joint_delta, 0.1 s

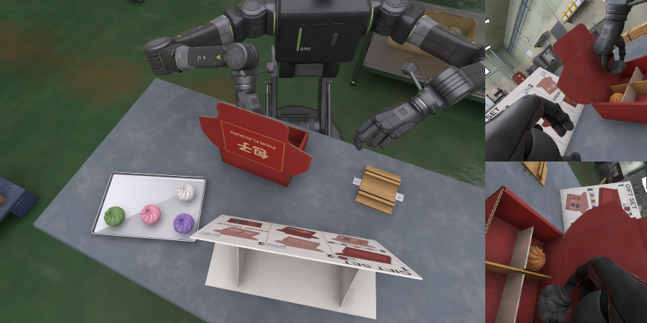R joints 98 60 -66 127 65 -85 18, 493 -236 109, 26 -35 -90, 81 59 0, 28, tips 16 16 125, 15 73 125, 6 45 62, -11 43 56, -22 42 51. L joints 97 48 -66 101 104 -51 -13, 546 78 162, 19 -37 -91, -40 82 -42, 31, tips 15 -24 124, 23 -69 125, 6 -70 125, -10 -40 66, -22 -39 59. Torso joints 171. Base. Camera 1025 -185 857, -52 -6 -85, -4 100 -5

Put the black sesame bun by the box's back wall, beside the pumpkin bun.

R485521470511475536506485t501512499i501488498m500500500r500500500l501499500 Lt500500500i500499500m500500500r500500500l500500500 B500500500
